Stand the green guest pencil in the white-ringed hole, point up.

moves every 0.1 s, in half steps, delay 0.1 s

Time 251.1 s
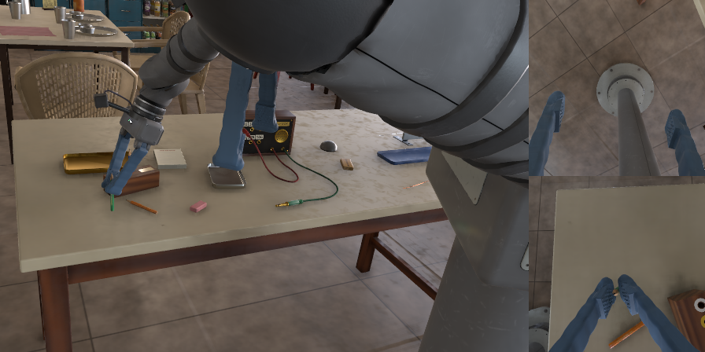C524 R435615476465590476443500582005e507508442 L502551389500600500529500596124e504496306

R500446500
R500466500
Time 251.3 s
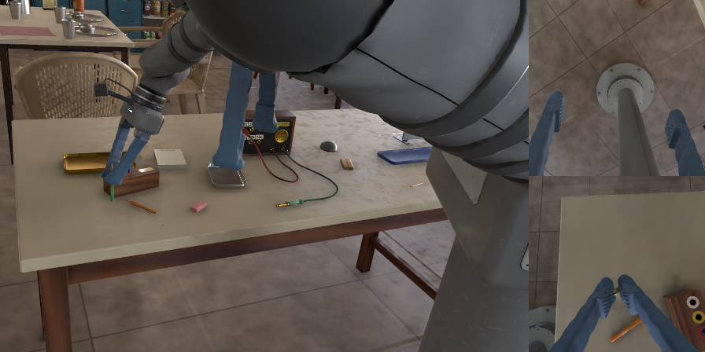C524 R435609476465590476444500583005e508505441 L502551389500600500529500596124e504496306

hold
hold
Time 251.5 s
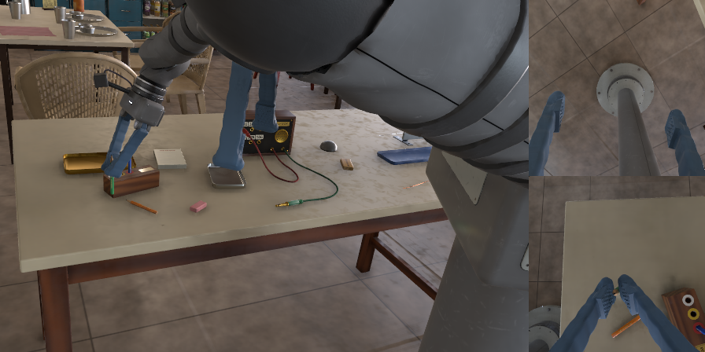C524 R435607476465590476444500583005e508504441 L502551389500600500529500596124e504496306

hold
hold
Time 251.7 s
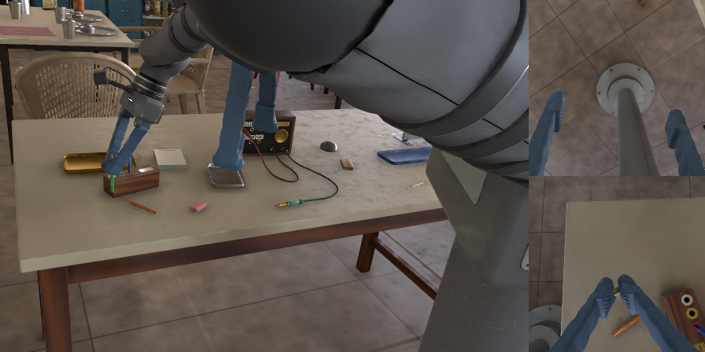C524 R435606476465590476443500582005e508504441 L502551389500600500529500596124e504496306

R495492521500506500500
R487484545500514500500e498494526
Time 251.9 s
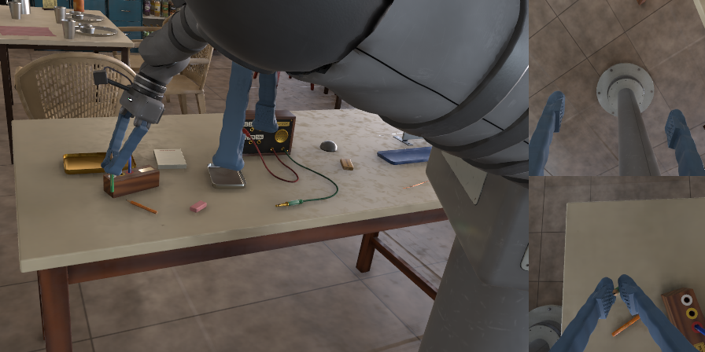C524 R435606477465590476444500583005e508504441 L502551389500600500529500596124e504496306

R480482575500528500500e495496539
R475486596500538500500e493504547
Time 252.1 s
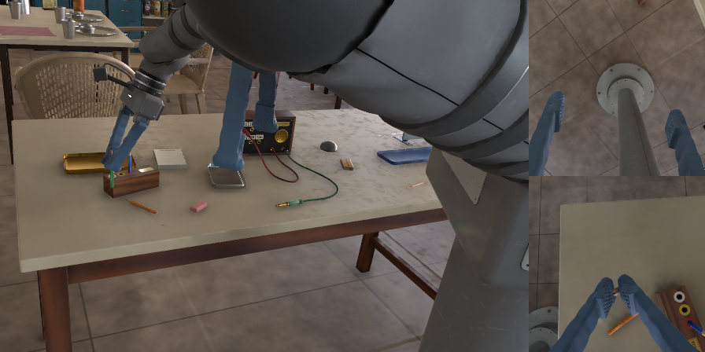C524 R433604482463590478449500586005e508504444 L502551389500600500529500596124e504496306

R473496609500544500500e489516553
R471508610502544499500e487528554
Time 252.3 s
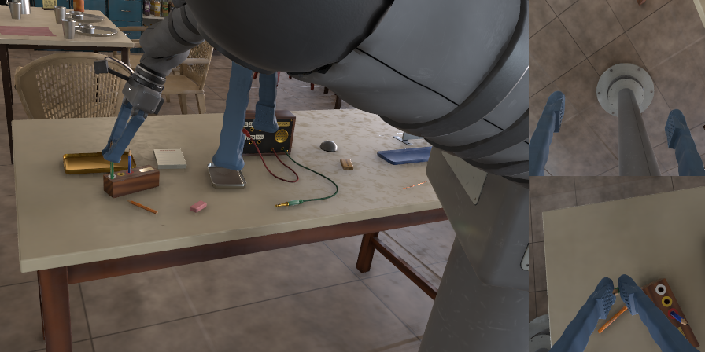C524 R432604488462591481457501590005e507504446 L502551389500600500529500596124e504496306

R478522588502534499500
R486534559501522502500
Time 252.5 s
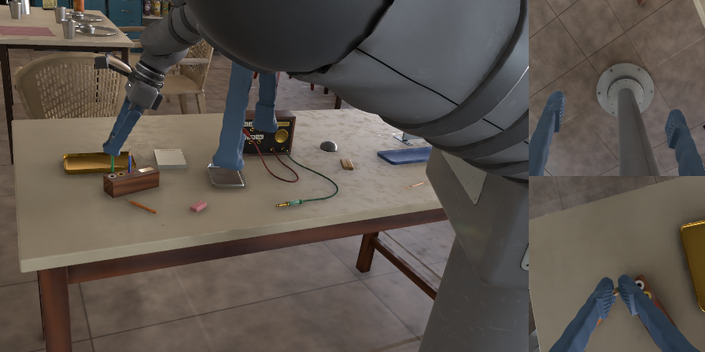C524 R429605498460591487470501595005e506507453 L502551389500600500529500596124e504496306

R492528533
hold
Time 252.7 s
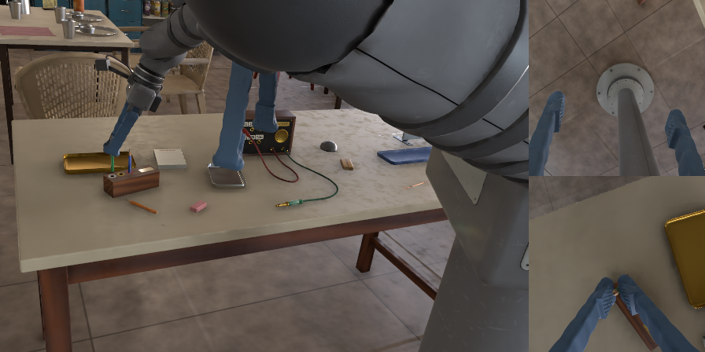C524 R428608502459591489474501597005e505510455 L502551389500600500529500596124e504496306

R498506505
hold
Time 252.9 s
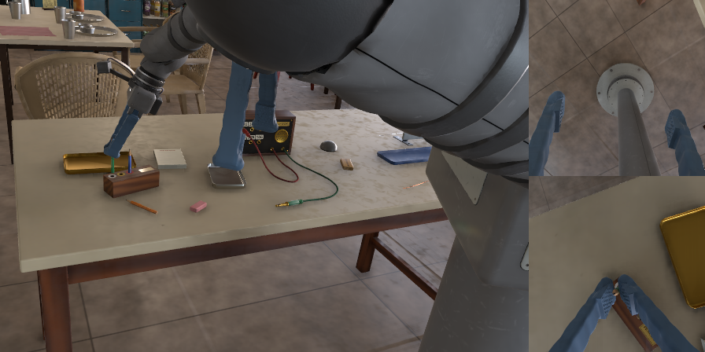C524 R428608503459591489475500597005e505510456 L502551389500600500529500596124e504496306

hold
hold
R499506498
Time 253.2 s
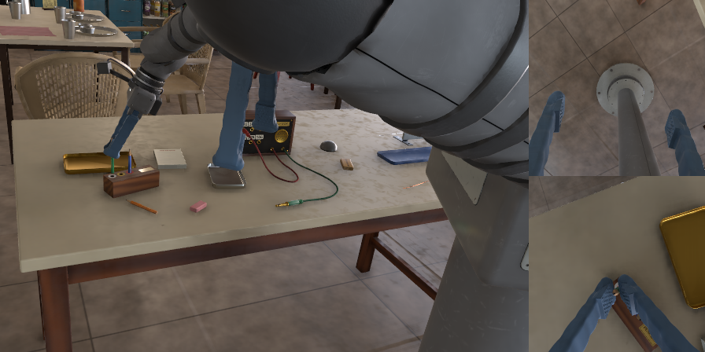C524 R428608503459590489475500597005e505510456 L502551389500600500529500596124e504496306

R497512499
R497520499
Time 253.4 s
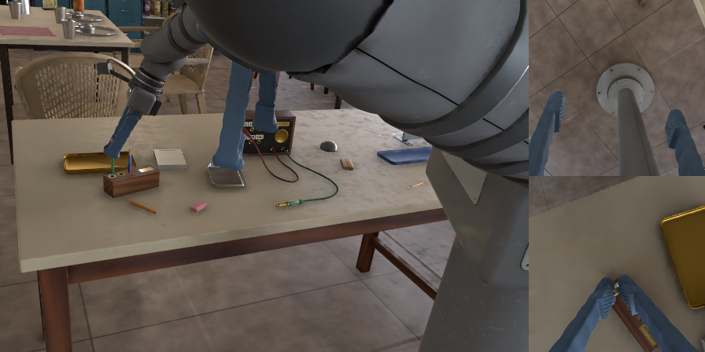C524 R428609502459591489475500597005e505511456 L502551389500600500529500596124e504496306

R498524501
R500532500
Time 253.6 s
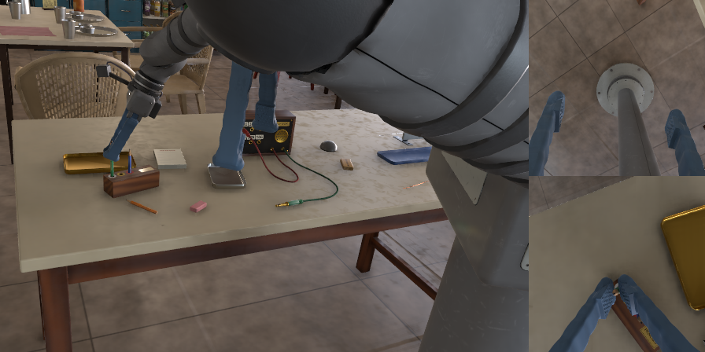C524 R427611502459591489475500597005e505512456 L502551389500600500529500596124e504496306

R500538500
R500538500
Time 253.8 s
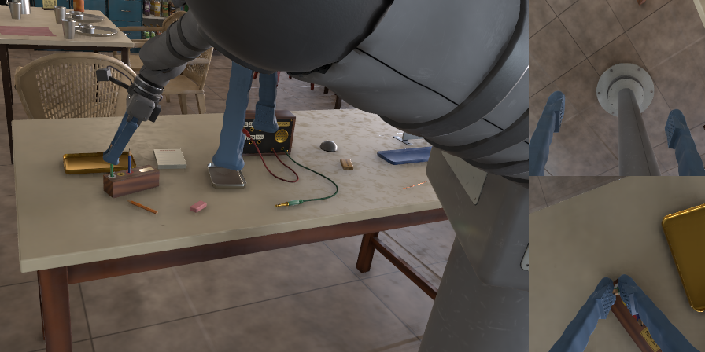C524 R427613502459591489475500597005e504513456 L502551389500600500529500596124e504496306

R500530500
R500520500
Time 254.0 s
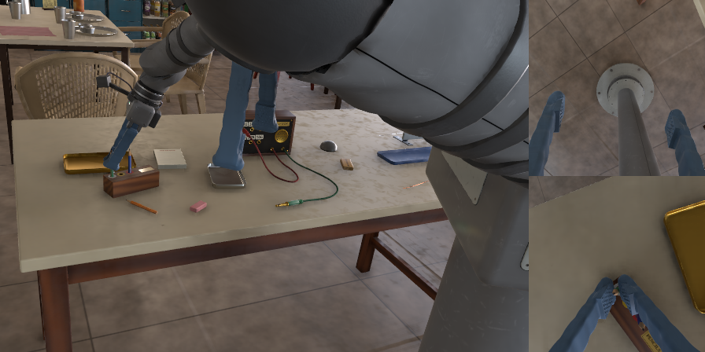C524 R427617502459591489475500597005e504516457 L502551389500600500529500596124e504496306

hold
hold
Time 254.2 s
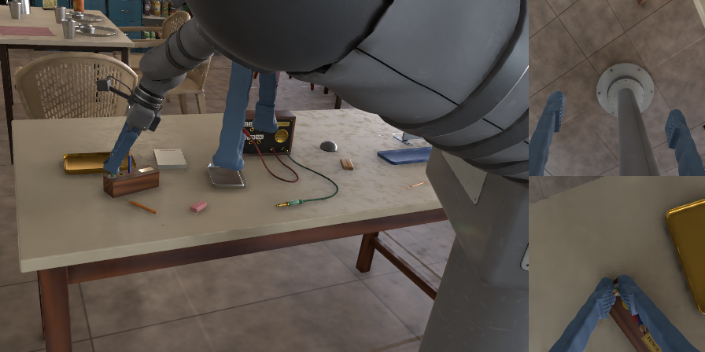C524 R427618502459590489475500597005e504517457 L502551389500600500529500596124e504496306

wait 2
R500502500499500498511
hold
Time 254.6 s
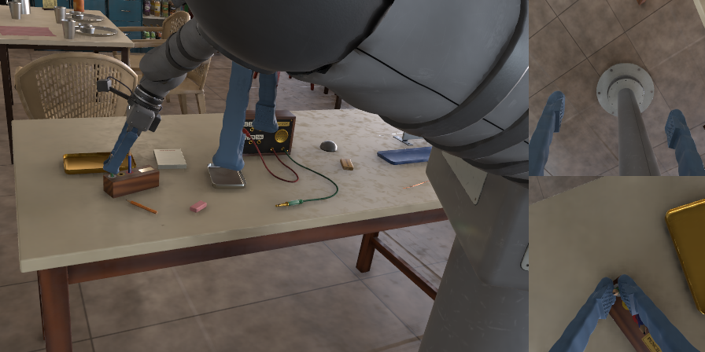C524 R427618502459590489475500597005e504517457 L502551389500600500529500596124e504496306

hold
hold
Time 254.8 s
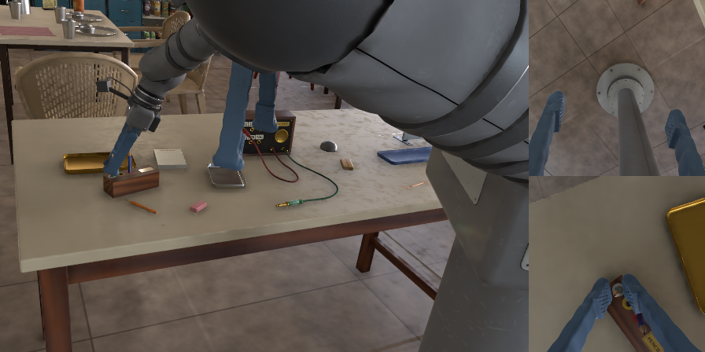C524 R427618502459591489475501597017e504517457 L502551389500600500529500596124e504496306

R500496500
R500480500
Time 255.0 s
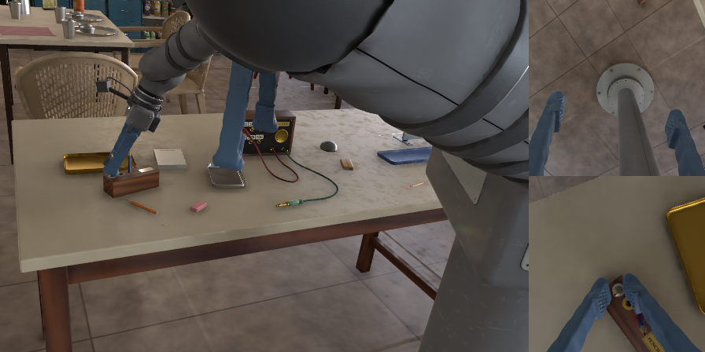C524 R427618502459591489475501597017e504517457 L502551389500600500529500596124e504496306

R503456501
R508424503e509444486
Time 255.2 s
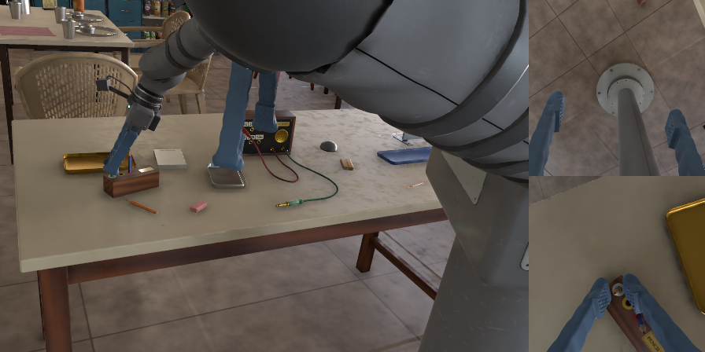C524 R427616503459591489475501597017e504516457 L502551389500600500529500596124e504496306

R515400503500500500540e514424484
R526386507500500500540e521412480
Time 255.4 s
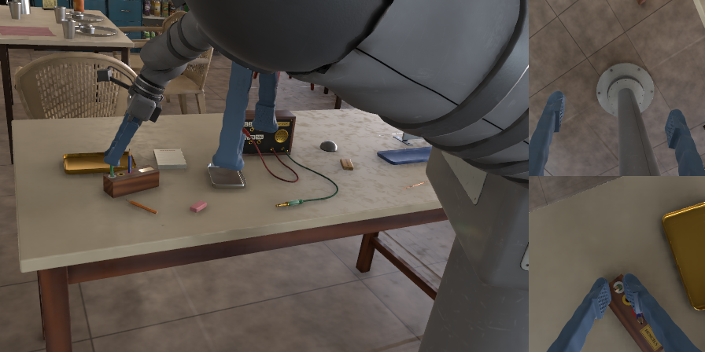C524 R428610503459591489475500597017e504513456 L502551389500600500529500596124e504496306

R536386508500500500540e523412479
R536402508500500500540e523426484
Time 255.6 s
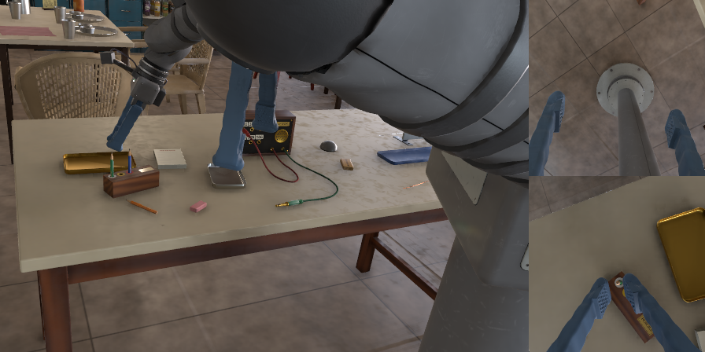C524 R431598504459590489475500597028e507503454 L502551389500600500529500596124e504496306

R532426506499500498534
R520456503
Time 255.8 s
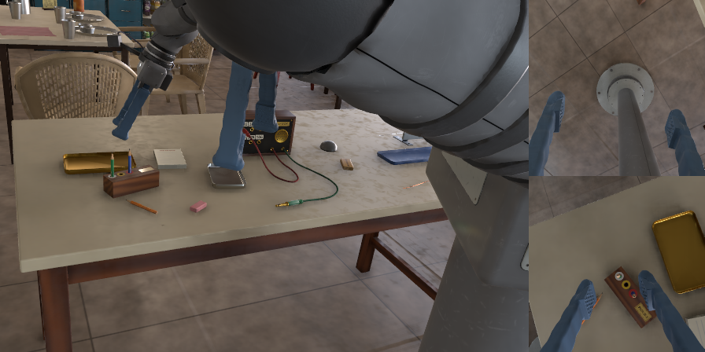C524 R434591504458590489475500597057e509497452 L502551389500600500529500596124e504496306

hold
hold
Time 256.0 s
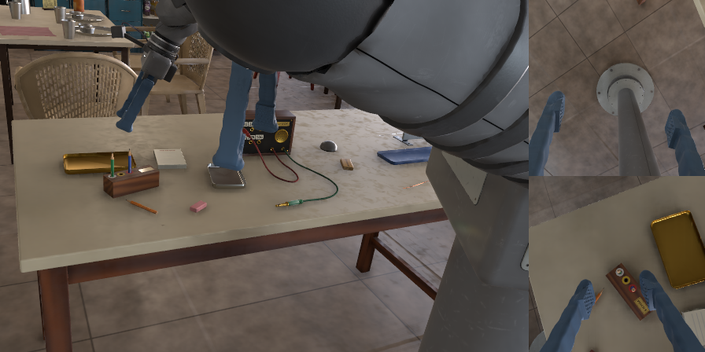C524 R435589504459590489475500597057e509496452 L502551389500600500529500596124e504496306

R501498502
hold
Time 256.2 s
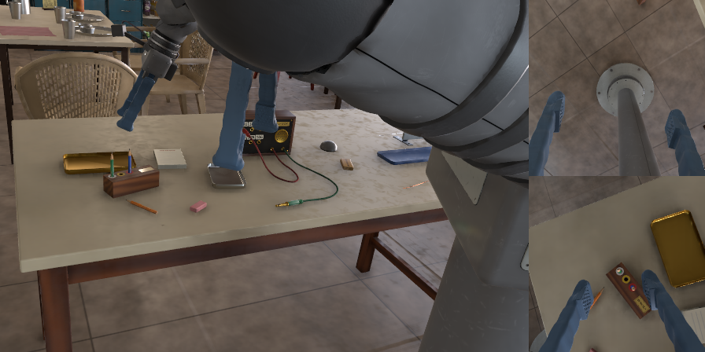C524 R435589504459591489475501597062e509496452 L502551389500600500529500596124e504496306

hold
hold
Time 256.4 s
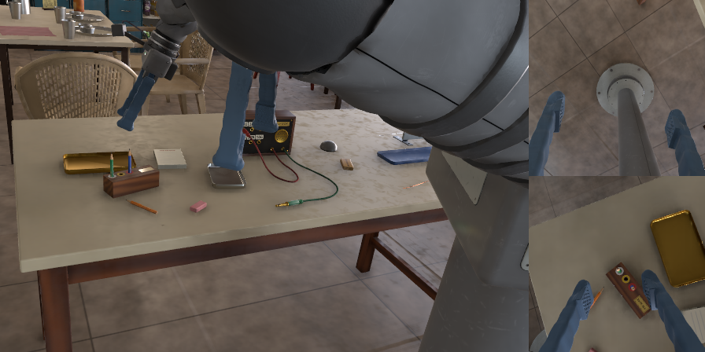C524 R435589505459591489475501597062e509496452 L502551389500600500529500596124e504496306

hold
hold
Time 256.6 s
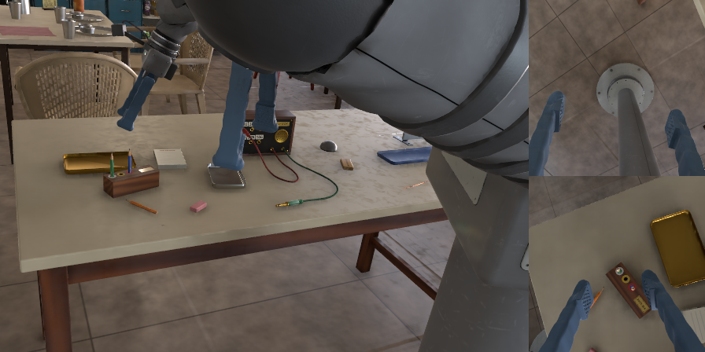C524 R435589505459591489475501597062e509496452 L502551389500600500529500596124e504496306

hold
hold
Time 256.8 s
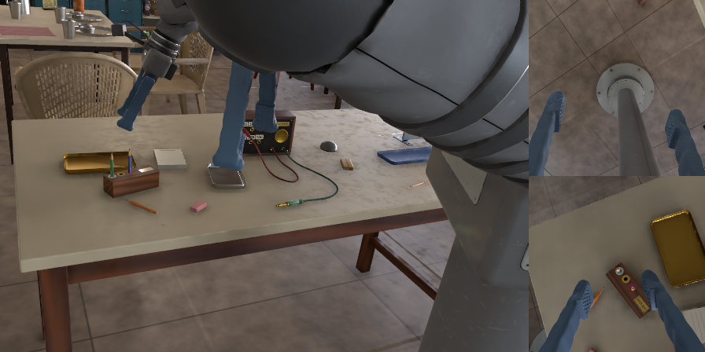C524 R435589505459591489475501597062e509496452 L502551389500600500529500596124e504496306

hold
hold
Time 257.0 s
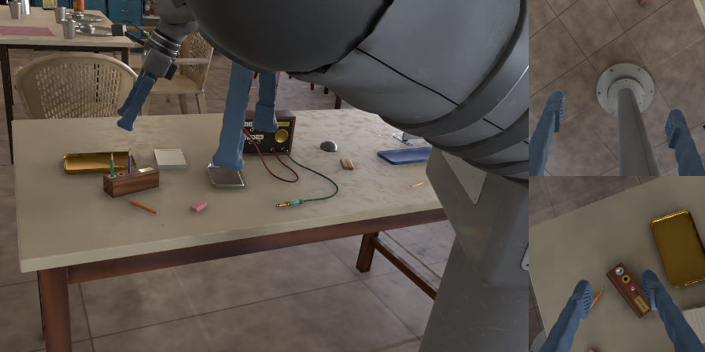C524 R435589505459591489475501597062e509496452 L502551389500600500529500596124e504496306

done
